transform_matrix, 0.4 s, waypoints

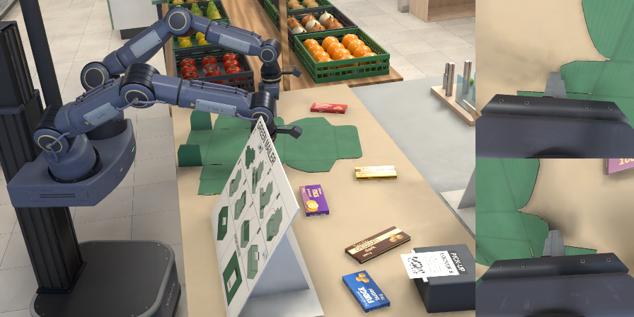R 654 -205 33, 0 30 -95, 2 -95 -30, 0. L 646 216 12, 0 1 -100, 2 -100 -1, 0. Base. Camera 797 -1678 859, -13 87 -47, 99 11 -9
right matrix: 1.000 0.016 -0.003 0.654 0.017 -0.953 0.301 -0.205 0.002 -0.301 -0.954 0.033; gripper: 0.000
left matrix: 1.000 0.025 -0.001 0.646 0.025 -1.000 0.007 0.216 0.000 -0.007 -1.000 0.012; gripper: 0.000
base: 0.000 0.000 0.000

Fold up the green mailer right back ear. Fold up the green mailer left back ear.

right matrix: 1.000 0.017 -0.005 0.653 0.017 -0.947 0.320 -0.157 0.001 -0.320 -0.947 0.060
left matrix: 1.000 0.023 0.000 0.646 0.023 -1.000 -0.002 0.212 0.000 0.002 -1.000 0.008
base: 0.000 0.000 0.001
